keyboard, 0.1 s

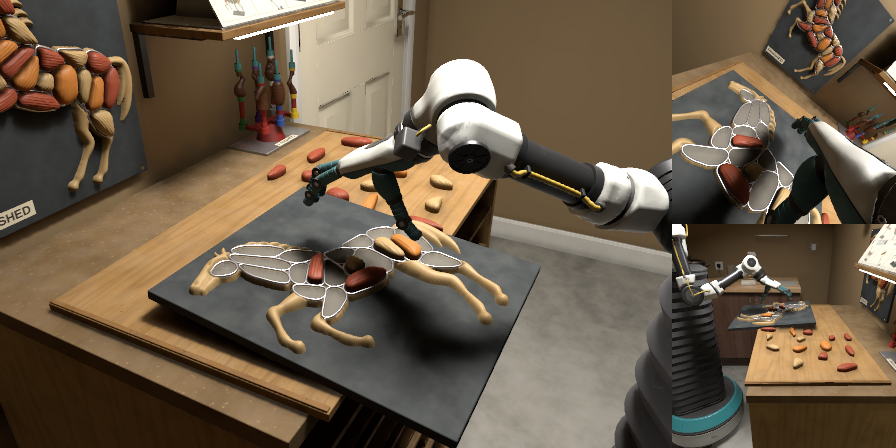R 28 366 682, -8 100 5, -86 -9 50, 96, tips 15 -34 108, 21 127 110, 4 127 111, -12 127 108, -30 122 87. Base. Camera 471, -1 47 88, 100 1 0

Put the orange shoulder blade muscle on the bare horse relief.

> d1 f4 index 0 -3 2 middle 0 -3 2 ring 0 -2 1 little 0 -2 2
